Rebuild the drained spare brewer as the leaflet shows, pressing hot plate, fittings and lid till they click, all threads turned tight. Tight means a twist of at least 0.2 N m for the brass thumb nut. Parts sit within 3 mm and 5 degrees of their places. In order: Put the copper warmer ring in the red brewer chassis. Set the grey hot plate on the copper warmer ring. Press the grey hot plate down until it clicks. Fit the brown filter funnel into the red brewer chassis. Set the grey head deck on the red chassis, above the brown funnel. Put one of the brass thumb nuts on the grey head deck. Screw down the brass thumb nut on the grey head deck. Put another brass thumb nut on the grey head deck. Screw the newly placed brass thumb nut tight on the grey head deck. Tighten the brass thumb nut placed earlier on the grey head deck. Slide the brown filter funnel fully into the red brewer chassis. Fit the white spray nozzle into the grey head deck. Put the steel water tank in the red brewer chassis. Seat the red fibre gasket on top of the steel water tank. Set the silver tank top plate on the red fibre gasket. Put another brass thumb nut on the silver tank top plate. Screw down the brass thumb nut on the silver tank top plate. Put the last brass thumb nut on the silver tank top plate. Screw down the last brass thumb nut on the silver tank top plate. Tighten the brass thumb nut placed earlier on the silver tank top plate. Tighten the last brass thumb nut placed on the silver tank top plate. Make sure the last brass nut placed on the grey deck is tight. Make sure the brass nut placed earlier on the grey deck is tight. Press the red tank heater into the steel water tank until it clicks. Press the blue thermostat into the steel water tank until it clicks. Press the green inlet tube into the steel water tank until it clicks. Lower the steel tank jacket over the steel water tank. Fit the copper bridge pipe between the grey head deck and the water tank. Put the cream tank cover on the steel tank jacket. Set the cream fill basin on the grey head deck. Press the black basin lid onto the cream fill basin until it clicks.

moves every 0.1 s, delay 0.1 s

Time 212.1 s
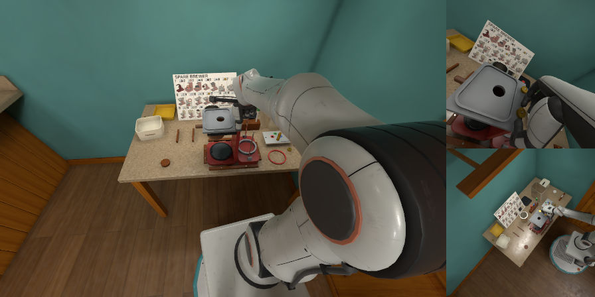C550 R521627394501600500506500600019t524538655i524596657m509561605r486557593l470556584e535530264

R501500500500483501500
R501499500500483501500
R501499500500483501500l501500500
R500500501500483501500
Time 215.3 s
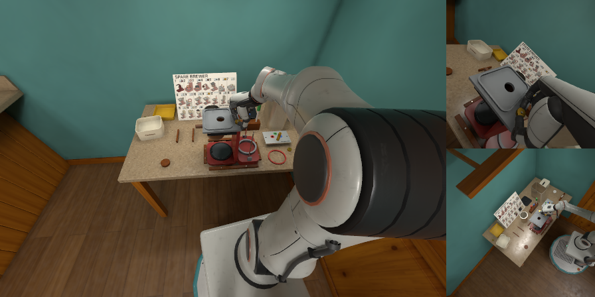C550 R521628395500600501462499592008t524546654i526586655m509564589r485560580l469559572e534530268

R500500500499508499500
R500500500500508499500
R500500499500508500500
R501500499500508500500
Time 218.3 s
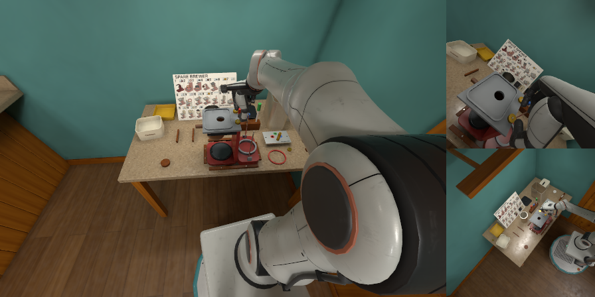C550 R521614394501600501479499598020t523537654i524595656m509562605r486557594l470555585e535530261

hold
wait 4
R500500500
hold
hold
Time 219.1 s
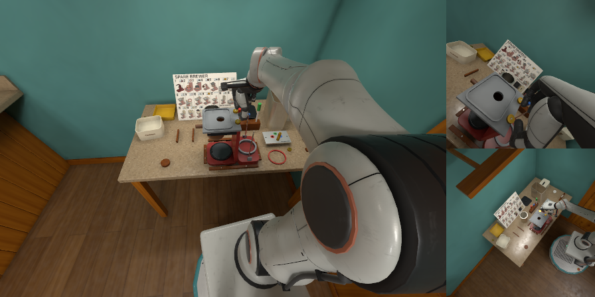C550 R521613394501600501479499598020t523537654i524595656m509562605r486557594l470555585e535530261

hold
R500500499t501498503i499504505
Rt501488514i497516516
Rt500469522i497535521
Rt501458517i499539514
Rt499464506i501528503
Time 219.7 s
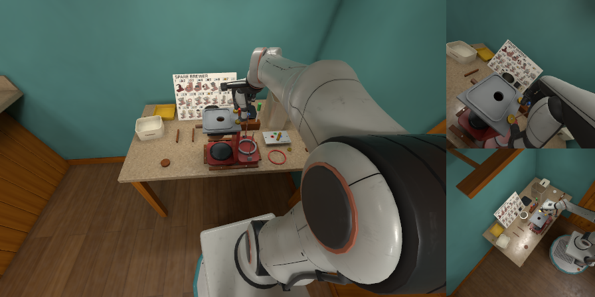C550 R521613394501600501479499598046t524522670i521617675m509562605r486557594l470555585e535530261

Rt498481498i501515497
Rt497491498
Ri500503499
hold
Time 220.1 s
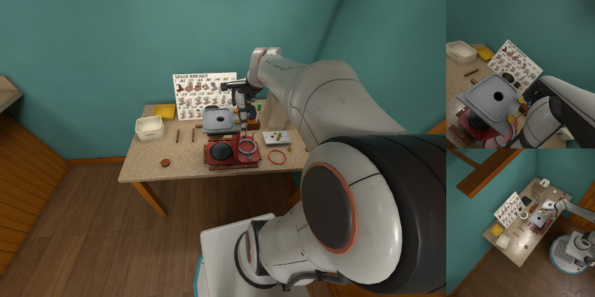C550 R521613394501600501479499598098t522486675i522648676m509562605r486557594l470555585e535530261

hold
R495500500500500499500t500506501i500499500
R488500500500501496500t500512502i500494502
R479500501501501492500t500515501i500489502
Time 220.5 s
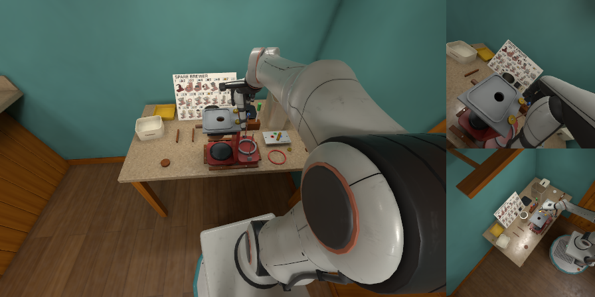C550 R519613394502600501480499598095t522488676i522647677m509562605r486557594l470555585e535530261

R471499501502501489500t500513500i500485501
R464500501502502487500t500510500i500489500
R460500502503502486500t500511500i500491500
R456501503503502484500t500514500i500489500
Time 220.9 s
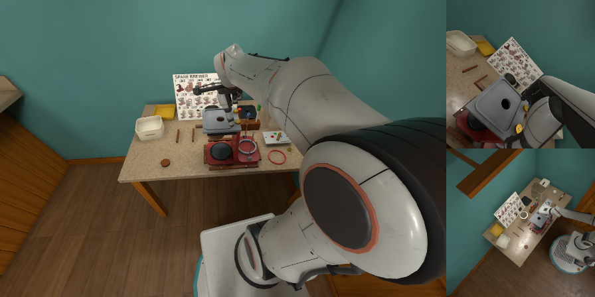C550 R506613395519598503483500598070t522505677i522631678m509562605r486557594l470555585e536530264

R454500503503502483500t500512500i500489500
R452501503502502482500t500510500i500490500
R452502503502502482500t500509500i500489500
R454506503502502483500t500509500i500489500
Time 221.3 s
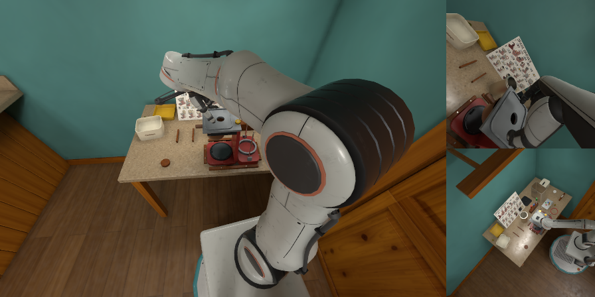C550 R487613396543590506486500599048t522520677i522616678m509562605r486557594l470555585e529531277

R456511503502502484500t500509500i500488500
R460520503501502485500t500509500i500487500
R463528503501502485500t500509500i500487500
R471534503501502487500t500508500i500493500
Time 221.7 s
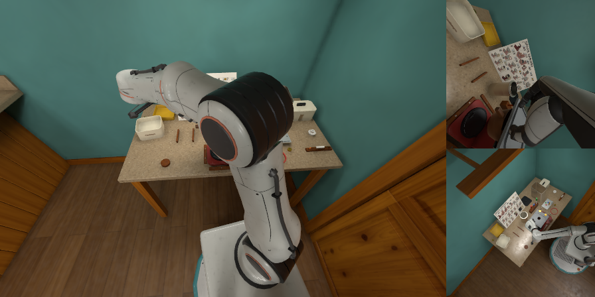C550 R469618398563577507490500600028t522532677i522600679m509562605r486557594l470555585e511536292

R480537502500501489500t500504500i500496500
R491533502500501491500t500500499i500497499
R499526502500500494500t500501500i499499500
R506516501500500497500t500502500
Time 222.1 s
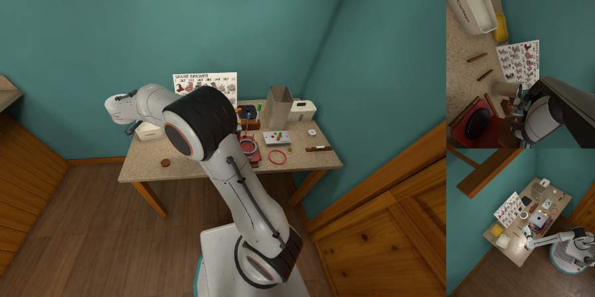C550 R461632399575566506492500600020t522537676i522594678m509562605r486557594l470555585e495547301

R510508500
R508503500500500500500i500499499
hold
R502499499
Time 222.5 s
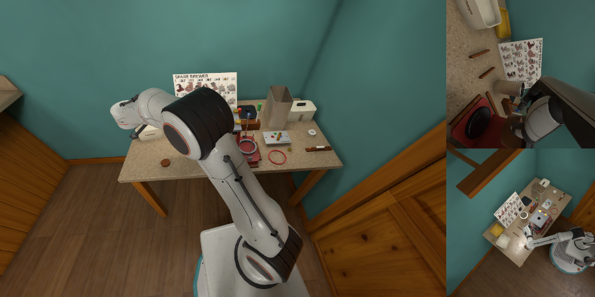C550 R464636399576564506492500600018t522539677i522594678m509562605r486557594l470555585e493548303

hold
hold
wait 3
R502498500
hold
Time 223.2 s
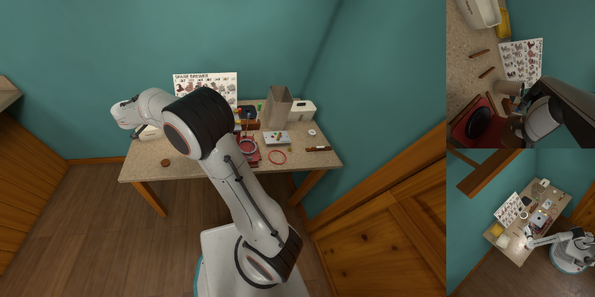C550 R464636399576564506492500600018t522539677i522594678m509562605r486557594l470555585e494548303

hold
Rm499500500
hold
R504500499501500500500i501500500
R507500499
R511500500
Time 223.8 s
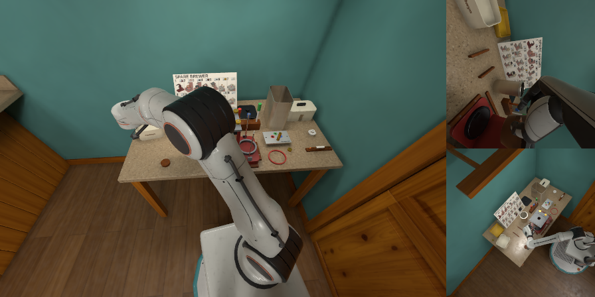C550 R465636399576564506493500600018t522539677i523594678m508562605r486557594l470555585e494548303

R512499500
R510499500
R507499500
hold
